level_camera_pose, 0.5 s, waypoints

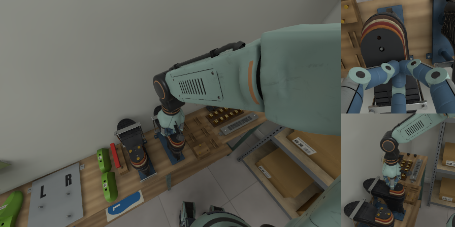R 1 477 264, -1 100 0, -98 -1 20, 0, tips 0 -5 146, 5 4 146, -5 4 146. Base. Camera 1520, 0 80 60, 100 0 0
R500619316499600500402499520000t500500500i500500500m500500500 B500500500

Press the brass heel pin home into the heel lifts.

R507615316500600500402500519014t500507493i487492489m512492488
